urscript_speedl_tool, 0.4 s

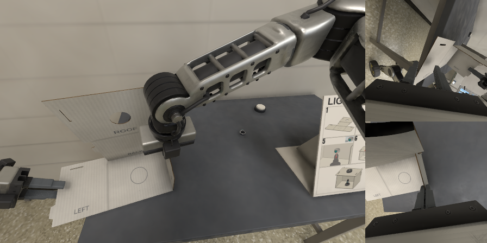R -39 321 250, -7 97 25, 95 0 30, 1. L -364 429 204, 75 61 24, 59 -79 18, 40. Base. Head -17 40. Camera 466, 0 64 77, 100 0 0

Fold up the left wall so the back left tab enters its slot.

speedl(in_tool([0.026, -0.001, 0.016, 0.01, -0.20, 0.00]), a=5) # right
rq_move(255) # right
speedl(in_tool([-0.006, 0.051, -0.007, 0.00, 0.00, 0.00]), a=5) # left
rq_move(185) # left
set_base([0.000, 0.000, 0.000])
set_head([0.00, 0.00])
